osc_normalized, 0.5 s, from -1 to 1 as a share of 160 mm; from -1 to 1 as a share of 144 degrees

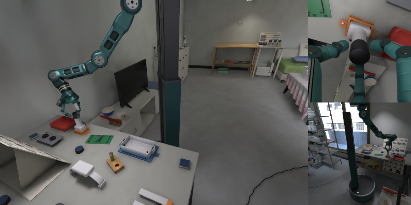R 504 88 140, 2 -3 -100, 71 -70 3, 43, tips 0 -30 152, 26 15 152, -26 15 152. Base. Camera 130 938 601, -13 -87 -47, -98 18 -6

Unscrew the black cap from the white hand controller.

[0.001, 0.000, 0.002, 0.000, 0.001, -0.431, 0.42, 0.000, 0.000, 0.000, 0.000, 0.000, 0.000, 0.000, 0.000, 0.000, 0.000, 0.000, 0.000]
